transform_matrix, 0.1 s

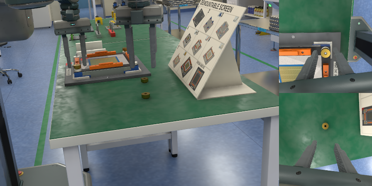R 478 -440 127, 0 0 -100, 92 -38 0, 52. L 283 -108 70, 0 0 -100, -99 -13 0, 46. Base. Camera 299 -1424 385, 15 93 -33, 98 -19 -7
right matrix: 0.380 0.925 -0.003 0.478 0.925 -0.380 0.002 -0.440 0.000 -0.004 -1.000 0.127; gripper: 0.052
left matrix: 0.129 -0.992 -0.003 0.283 -0.992 -0.129 0.000 -0.108 -0.001 0.003 -1.000 0.070; gripper: 0.046
base: 0.000 0.000 0.000

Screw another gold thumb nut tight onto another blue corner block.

right matrix: 0.212 0.977 0.003 0.486 0.977 -0.212 -0.002 -0.407 -0.002 0.004 -1.000 0.098
left matrix: 0.130 -0.992 -0.001 0.294 -0.992 -0.130 0.001 -0.080 -0.001 0.001 -1.000 0.098
